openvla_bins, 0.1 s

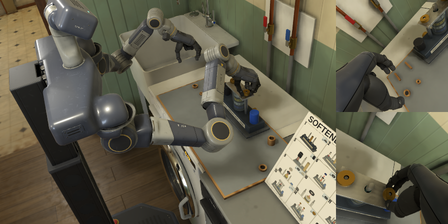R 308 -80 1300, 15 75 64, 97 -24 5, 19, tips 11 30 124, 24 65 125, 6 64 124, -10 41 57, -21 40 52. L 91 -239 1472, 15 75 64, -98 19 0, 60, tips 15 -9 124, 24 -84 125, 7 -85 126, -10 -40 66, -21 -40 59. Base. Camera 1839, -15 -75 -64

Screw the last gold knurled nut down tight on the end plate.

128 128 128 128 128 128 60 128 127 128 128 129 128 128 129 128 128 128 128 128 128 128 128 128 128 128 128 128 160 128 128 128 128 128 128 128 128 128 128 128 128 128 128 128 128 128 128
